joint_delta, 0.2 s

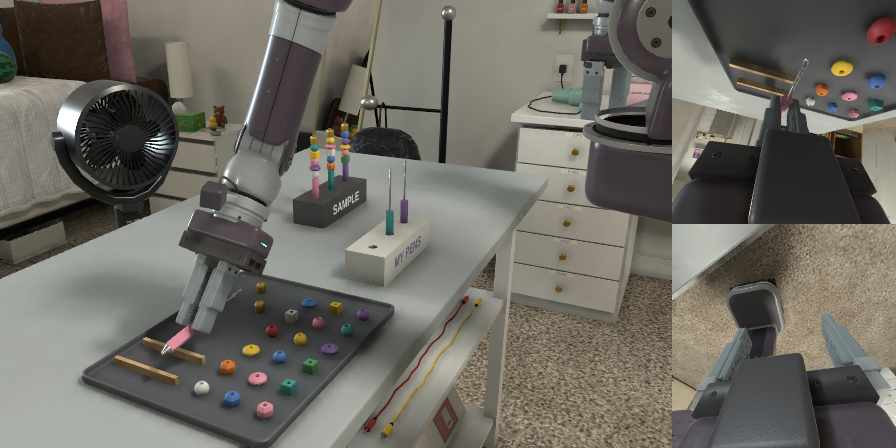R joints 18 7 21 128 0 24 -18, 313 -270 997, 0 0 -100, 0 -100 0, 94. L joints 22 61 14 84 -75 39 -24, 434 488 839, -12 60 -79, -94 -31 -10, 12. Torso joints 750. Base. Camera -163 826 1206, 68 -65 -35, -69 -72 -1

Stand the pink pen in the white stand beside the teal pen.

R500500500500501500499500 L503443485563598425417488 B500500500
